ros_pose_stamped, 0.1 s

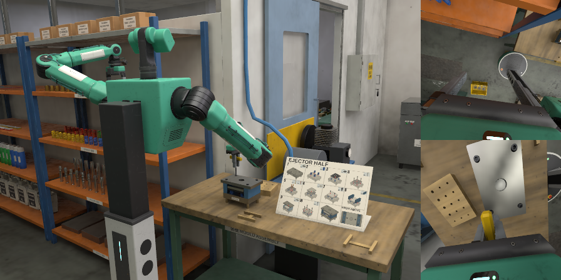R 588 -100 196, -1 -2 -100, -99 15 1, 15. L 301 504 642, 0 0 -100, 0 -100 0, 110. Base. Camera -1069 -1122 773, 79 57 -22, 58 -82 -4
right_pose: {position: {x: 0.5885, y: -0.1001, z: 0.1964}, orientation: {x: 0.651, y: -0.759, z: 0.004, w: 0.009}}
right_gripper: {position: 0.0155}
left_pose: {position: {x: 0.3010, y: 0.5044, z: 0.6422}, orientation: {x: 1.000, y: 0.000, z: -0.001, w: 0.001}}
left_gripper: {position: 0.1100}
base: {forward: 0.0000, left: 0.0000, turn_left: 0.000}

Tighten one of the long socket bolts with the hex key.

right_pose: {position: {x: 0.5878, y: -0.1000, z: 0.2001}, orientation: {x: 0.693, y: -0.721, z: 0.006, w: 0.009}}
right_gripper: {position: 0.0000}
left_pose: {position: {x: 0.3008, y: 0.5043, z: 0.6423}, orientation: {x: 1.000, y: 0.000, z: -0.001, w: 0.000}}
base: {forward: 0.0000, left: 0.0002, turn_left: 0.000}
